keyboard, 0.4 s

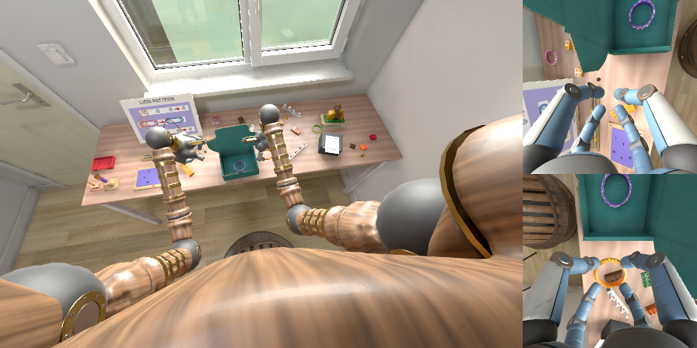R 31 830 516, 0 100 1, 54 -1 84, 58, tips 0 -38 179, 40 0 178, 1 40 179, -39 0 179. L -327 784 489, 10 92 37, 82 13 -55, 29, tips 0 24 179, 27 0 179, 0 -25 179, -26 0 179. Base. Camera 1711, 0 90 43, 100 0 0

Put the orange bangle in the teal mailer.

R> a93 s16 x15 L> a42 r12 w26 i5 e1 l1 x1 thumb 0 1 0 index -2 0 0 middle 0 1 0
